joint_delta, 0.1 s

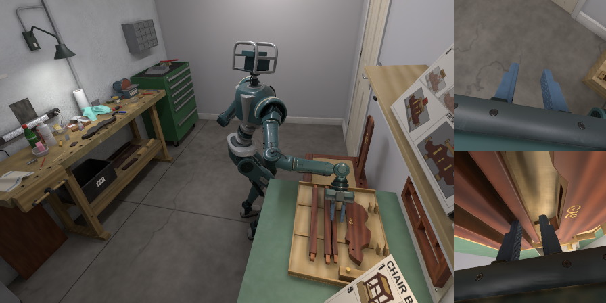R joints -53 62 57 83 -145 89 -90, 136 -788 851, -31 -53 -79, 87 -49 -1, 26. L joints -43 8 55 128 -123 64 -40, 225 488 775, 66 10 -75, 0 -99 -14, 33. Torso joints 341. Base. Camera -388 -1439 1713, 12 83 -54, 97 -20 -10

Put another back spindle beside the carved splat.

R494490509512497503498501 B500500500
